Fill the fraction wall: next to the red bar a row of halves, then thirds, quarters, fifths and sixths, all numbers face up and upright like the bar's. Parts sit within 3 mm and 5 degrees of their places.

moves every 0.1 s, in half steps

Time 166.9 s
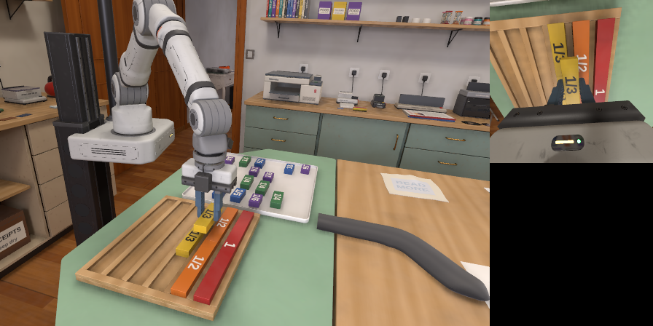C522 R484594394500600501596500473029e441488461

R453500398
R456502399
R457506401
R462508414
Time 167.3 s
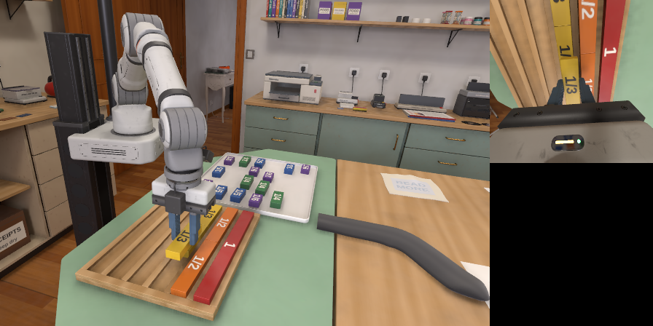C522 R476594375500600500596501472029e436502449

R471508436
R482508462
R494510485
R499510498
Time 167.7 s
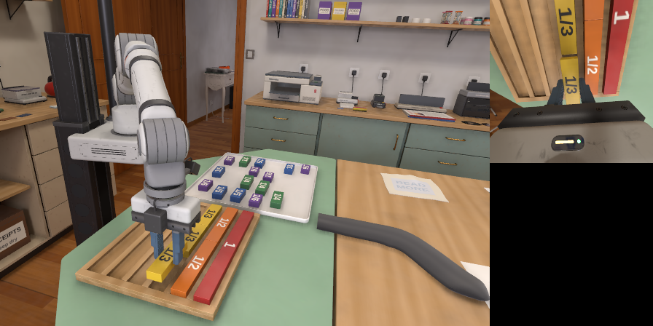C522 R470597363499600500596501472029e434511444

hold
R500500500
hold
hold
R501508502
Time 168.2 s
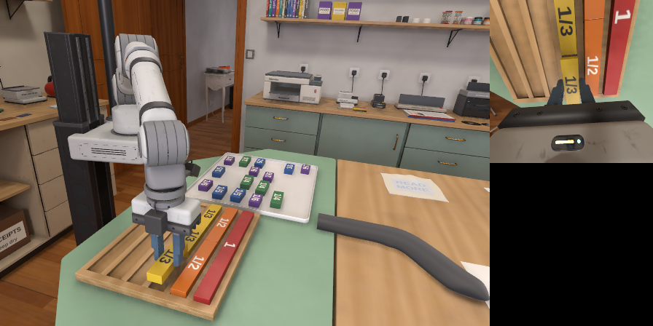C522 R470597363499600500596501472029e434512444

R501518502
R502518504
R502514504
R501514502
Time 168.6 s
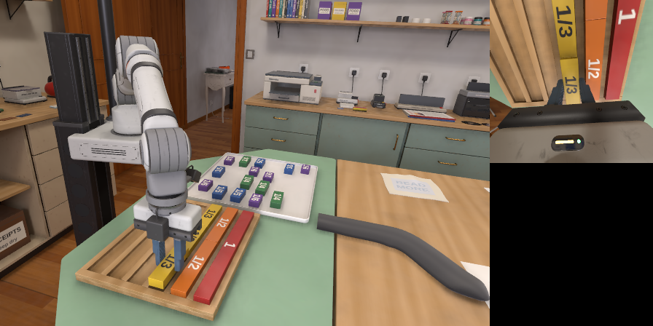C522 R470601363499600500596500472029e435513444

R498518501
R500514500
R500504500499500498500
hold
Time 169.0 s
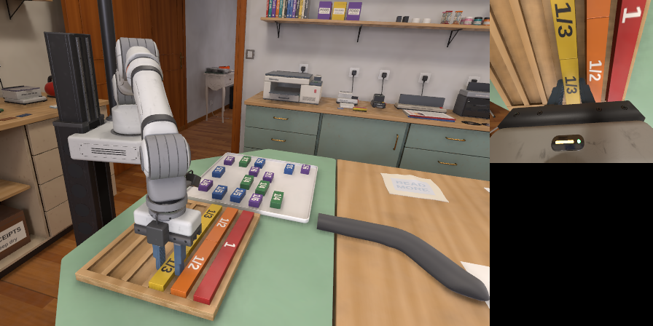C522 R470603363500600500596500472029e435514444

hold
R500500500500500500510
R500500500500500500505
hold
